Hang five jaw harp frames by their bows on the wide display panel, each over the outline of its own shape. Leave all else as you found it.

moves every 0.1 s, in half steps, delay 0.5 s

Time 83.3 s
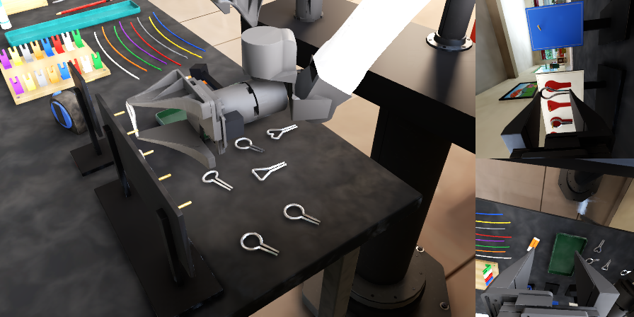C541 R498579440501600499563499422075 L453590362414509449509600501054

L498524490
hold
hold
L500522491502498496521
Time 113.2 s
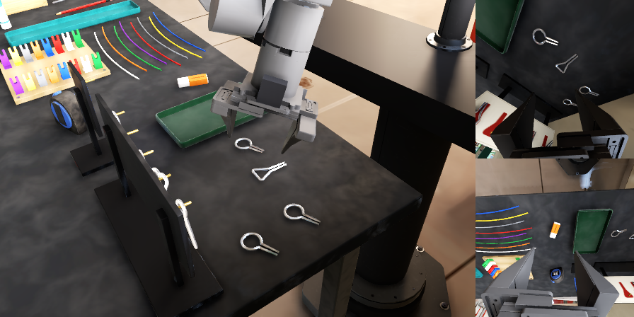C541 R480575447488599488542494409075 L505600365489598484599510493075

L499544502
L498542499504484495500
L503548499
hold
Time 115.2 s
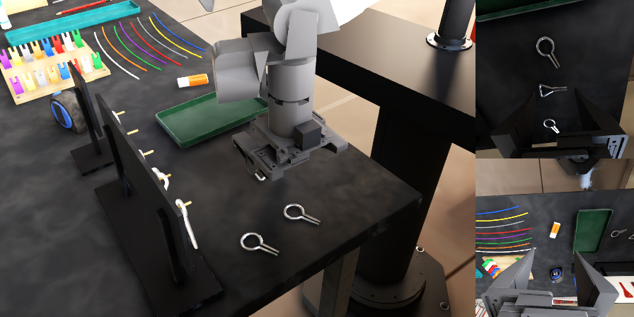C541 R480575447488599488542494409075 L510613370513599500586489549075

hold
L503516499499500497500
L504530500500500496500
L506532501
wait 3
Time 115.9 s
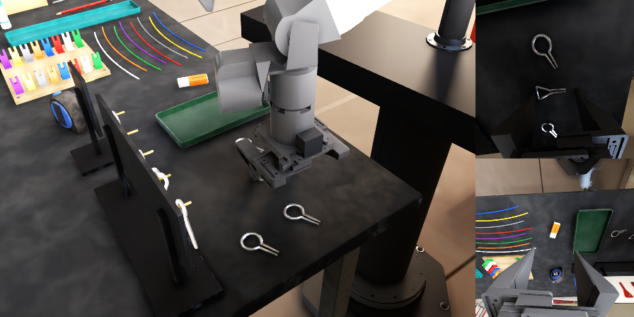C541 R480575447488599488542494409075 L510614370513599501587489549075

hold
L504532500501500494469
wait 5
L472484493490506520500
L432440485478514549500
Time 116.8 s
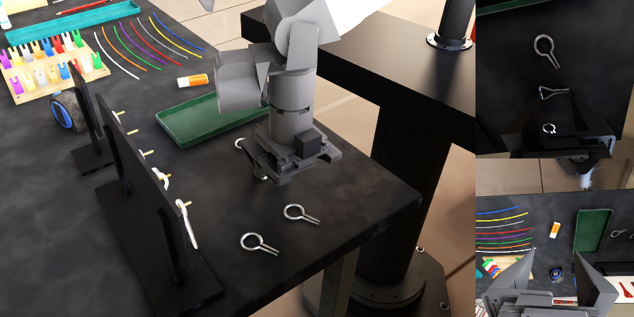C541 R480575447488599488542494409075 L509614370512599500587489549054

L393404472461520584500
L359372460447522612500
L343352457439522630500
L338348454435518637500
L343370452434512635500
L355396451436506627500
L366410455437498620500
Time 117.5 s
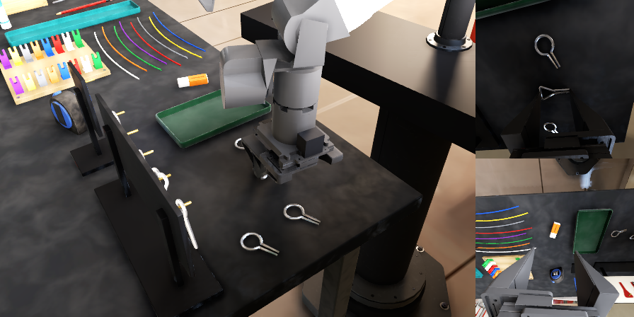C541 R480575447488599488542494409075 L507612369502600496588500547054

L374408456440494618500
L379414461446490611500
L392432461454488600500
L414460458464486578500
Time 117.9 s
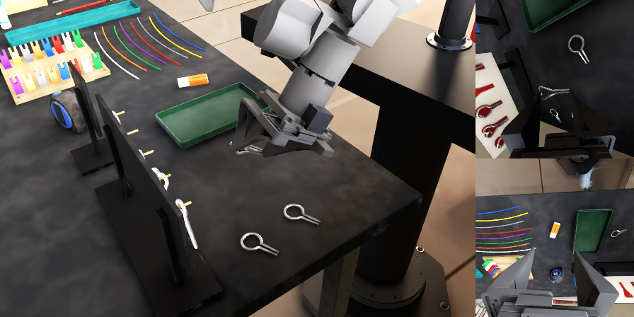C541 R480575447488599488542494409075 L492597365450583475577555532054

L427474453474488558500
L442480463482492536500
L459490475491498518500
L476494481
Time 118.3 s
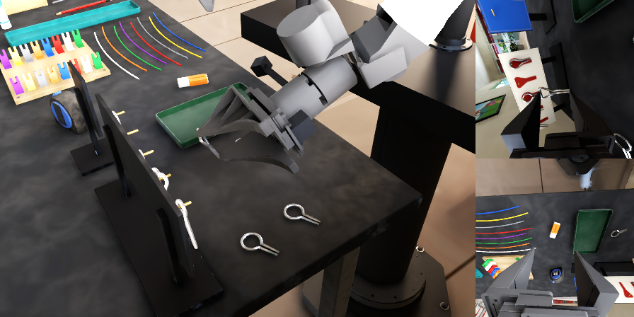C541 R480575447488599488542494409075 L475592359418538458537592511054

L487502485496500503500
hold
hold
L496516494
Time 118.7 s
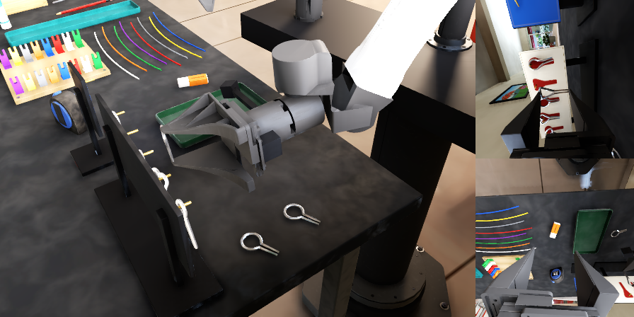C541 R480575447488599488542494409075 L465594355414515452516599502054

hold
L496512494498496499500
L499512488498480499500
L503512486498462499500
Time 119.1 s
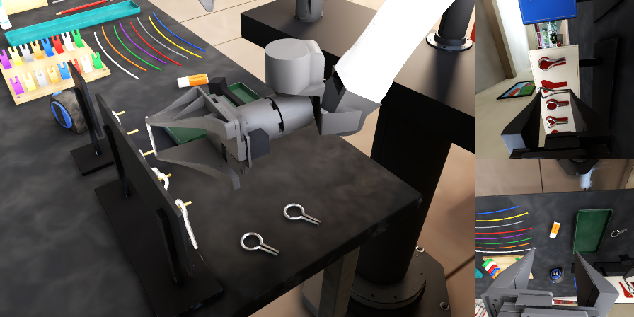C541 R480575447488599488542494409075 L463592353413512451513599501054

L499512488496456498500
L495516497496460498500
L487524496500474496500
L480532481503488495500
L477536469
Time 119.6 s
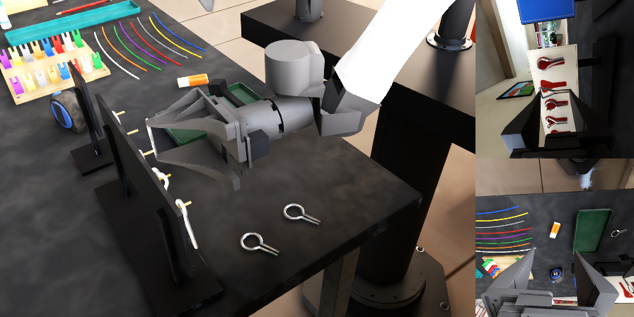C541 R480575447488599488542494409075 L463592353414512451513599501054

L476534468
L481532471
L486528478502498496500
hold
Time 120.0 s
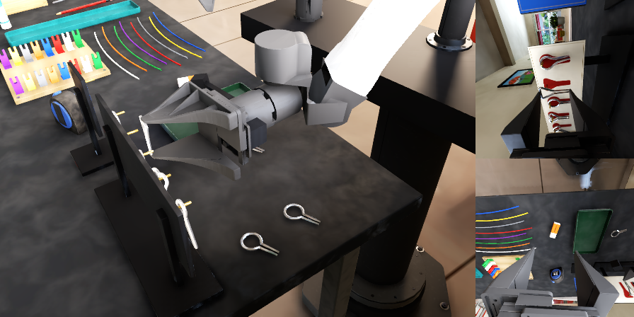C541 R480575447488599488542494409075 L461590354423509437511599501054

hold
L495524497
hold
hold
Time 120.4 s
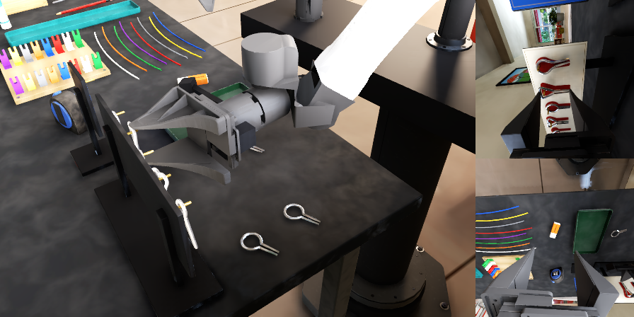C541 R480575447488599488542494409075 L458591350424510435511599501054

hold
hold
L494516504502504501500
L492510507502506505500
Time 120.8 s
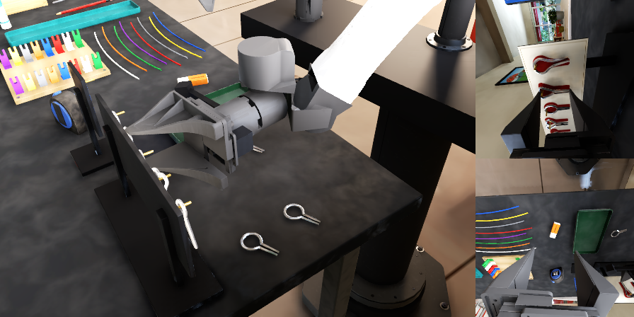C541 R480575447488599488542494409075 L458591349425510435511599501054

L492508507
hold
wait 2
L496508500
hold
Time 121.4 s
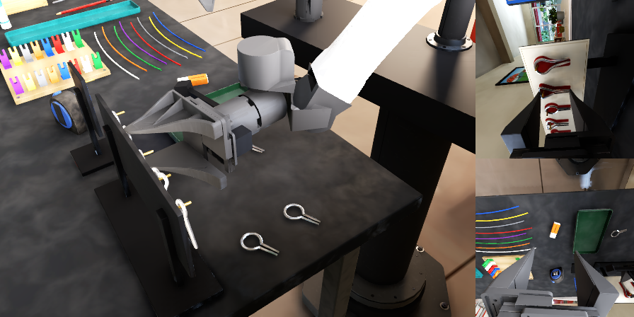C541 R480575447488599488542494409075 L457591349424509435511599501054

hold
L496508500501500503521
hold
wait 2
L497494501502500505500
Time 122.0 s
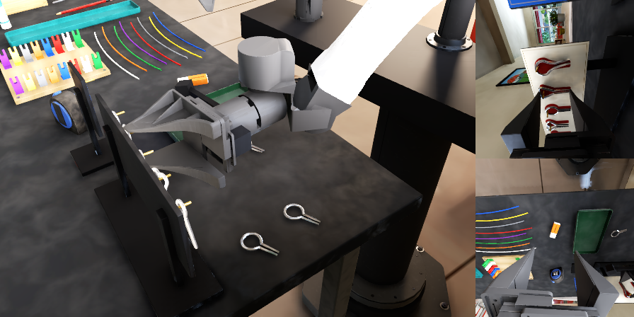C541 R480575447488599488542494409075 L457591350423509436510599501054

L505468504500498509500
L512454508501496512500
L519452511
L524452514
